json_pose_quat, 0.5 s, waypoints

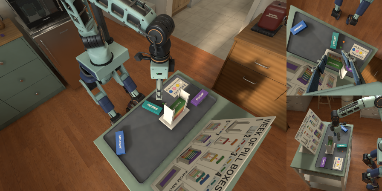R 505 -13 194, 0 -1 -100, -60 80 -1, 60. Camera 751 -319 717, -44 37 -82, 73 68 -9
{"arm": {"position": [0.505, -0.013, 0.194], "rotation": [0.001, -0.315, 0.949, -0.003], "gripper": 0.060}}

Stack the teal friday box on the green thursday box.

{"arm": {"position": [0.468, -0.027, 0.063], "rotation": [0.001, -0.097, 0.995, -0.003]}}
